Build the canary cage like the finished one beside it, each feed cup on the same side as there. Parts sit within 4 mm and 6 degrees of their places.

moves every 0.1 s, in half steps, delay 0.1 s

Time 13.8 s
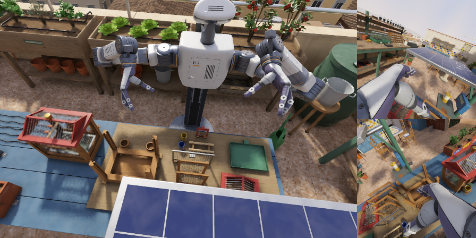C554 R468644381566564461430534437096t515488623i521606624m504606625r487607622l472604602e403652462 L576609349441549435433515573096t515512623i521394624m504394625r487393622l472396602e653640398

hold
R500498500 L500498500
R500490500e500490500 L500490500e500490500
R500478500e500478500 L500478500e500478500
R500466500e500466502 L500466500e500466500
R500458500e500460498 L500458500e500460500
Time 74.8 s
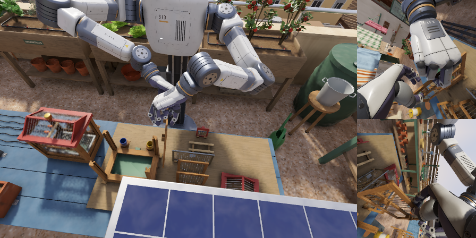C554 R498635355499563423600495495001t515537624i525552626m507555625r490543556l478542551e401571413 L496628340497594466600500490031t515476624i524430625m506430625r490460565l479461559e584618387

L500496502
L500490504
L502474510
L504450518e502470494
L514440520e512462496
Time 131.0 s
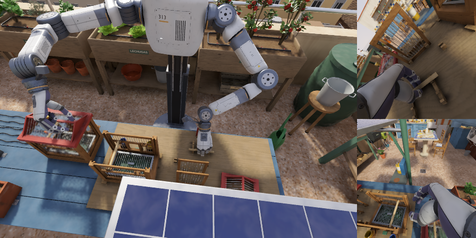C554 R404642345556583496472514405029t515525625i524569626m506569625r490540566l479539559e366607452 L542726362513599499510500600007t515464624i523442625m506442626r491460563l479461557e609643415

Lr500500497l500500498
Lr500500497l500500498
L500494500e502490494
L500482500r499500497l500499498
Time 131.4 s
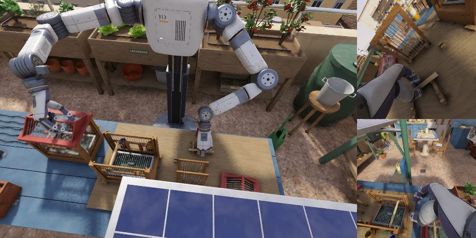C554 R404642345556583496472514405029t515525625i524569626m506569625r490540566l479539559e366607452 L542726362513599499510500600007t515464625i524442625m506442626r491460560l479460555e609643414

L496462498500502500500
L486440496500506500500
L470422489500512500500t501485495r500499499l500499498
L452412483502518500500
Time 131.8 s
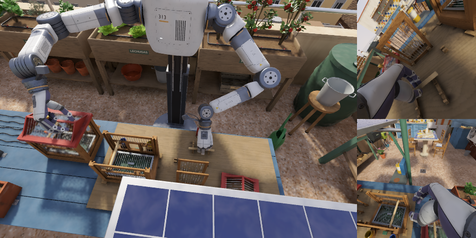C554 R404642345556583496472514405029t515525625i524569626m506569625r490540566l479539559e366607452 L540717361513599498512500599007t515464625i524442626m506443626r490460558l478459553e611638413

L436412479502524500500e485466462
L430410477500528500500r500498499e477464458
L429408475500530500500e473464457
L428408477500528502500e471464457
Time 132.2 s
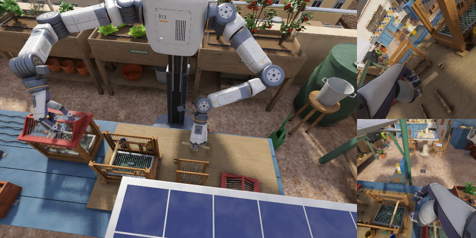C554 R404642345556583496472514405029t515525625i524569626m506569625r490540566l479539559e366606452 L528699357513599496529500596007t515464625i524442626m506442626r490458556l478459551e607632405

L428408477500528502500
L428410477502528500500
L427414474502530500500
L423426472500532500500
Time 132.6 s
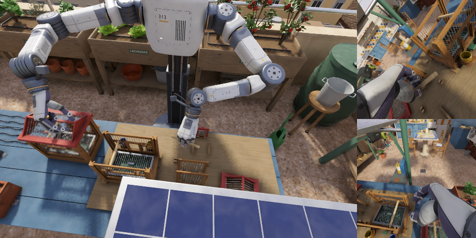C554 R404642346556583496472514405029t515525625i524569626m506569625r490540566l479539559e366607452 L513680352512599495547499588007t515464625i524442626m506442626r490458556l478459551e599624396

L417442470500534502500
L409456468500536502500e433472461
L401474466500540500500
L395488464500542500500
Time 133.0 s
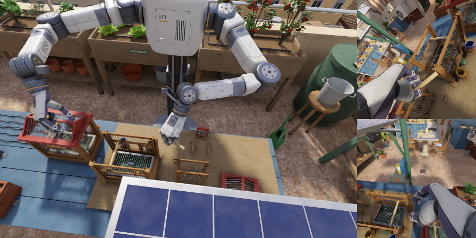C554 R404642345556583496472514405029t515525625i524569626m506569625r490540566l479539559e366606452 L496669346510599492568499574007t515464625i524442626m506442626r490458556l478459551e586619388

L393498464500542502500
L393502464500542502500
L409514468500538502500
L430532477498532502500
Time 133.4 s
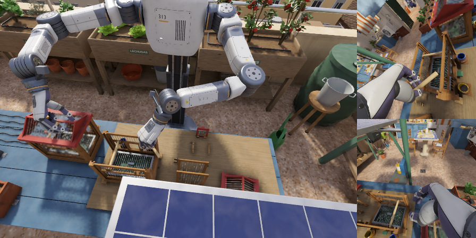C554 R404642345556583496472514405029t515525625i524569626m506569625r490540566l479539559e366606452 L474669338507599490586499550007t515464625i524442626m506442626r490458556l478459551e567619383

L460554485498524502500
L484566494500518500500
L500560498500520500500
L504540500500530502500
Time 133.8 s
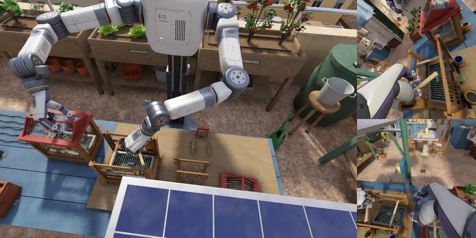C554 R404642345556583496472514405029t515525625i524569626m506569625r490540566l479539559e366606452 L466680335505599489593499536007t515464625i524442626m506442626r490458556l478459551e560624384

L502524502500538502500e492510502
L500518502500542500500t500486495i499507497r500499499
L500514500498542500500
L500512500500538500500
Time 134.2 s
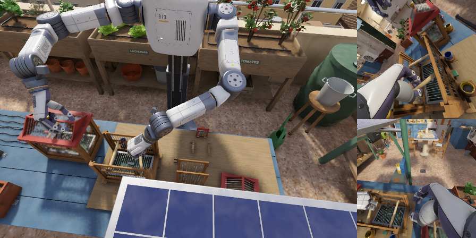C554 R404642345556583496472514405029t515525625i524569626m506569625r490540566l479539559e366607452 L467685336502599489599500510007t515464625i524442625m506442626r490457556l478459551e558627385

L500508500500530500500
L502504500500522500500
L502502500500512500500
hold
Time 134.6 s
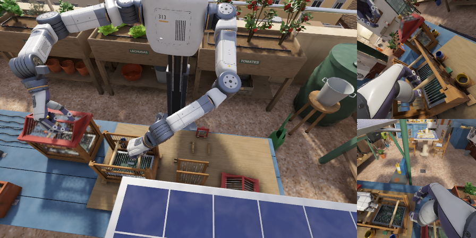C554 R404642345556583496472514405029t515525625i524569626m506569625r490540566l479539559e366607452 L467686335499599488600500491007t515464624i524442625m506442626r490457556l478459551e554628385

hold
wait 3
L500504500498500500500
L500506500496500500500
L498512500494500500500
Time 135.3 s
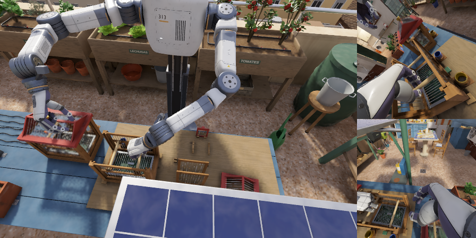C554 R404642345556583496472514405029t515525625i524569626m506569625r490540566l479539559e366607452 L467687336499599488600500490007t515464624i524442625m506442626r490457556l478459551e554628386

L498516500494498502500
L498518500496498500500
L500516500496498500500
L498514500498502500500
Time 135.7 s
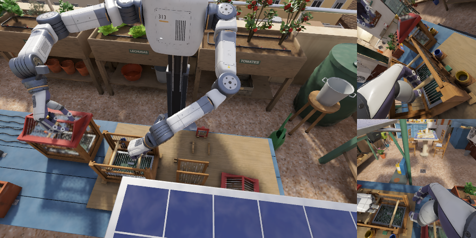C554 R404642345556583496472514405029t515525625i524569626m506569625r490540566l479539559e366607452 L466690335499599484600500491007t515464624i524442625m506442626r490457556l478459551e555630386

L500514500
L500510500
L500508500
L500506500
